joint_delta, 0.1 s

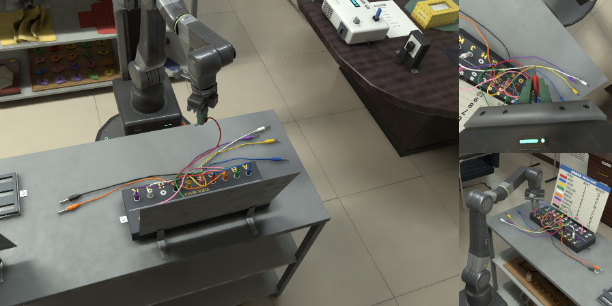R joints -17 19 61 2 96 -29, 530 79 216, 5 5 -100, -72 70 0, 13. Torso joints 227. Base. Camera 1375 -250 1232, -54 29 -79, 33 94 12

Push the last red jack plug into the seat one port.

R462515482515434598487 B500500500
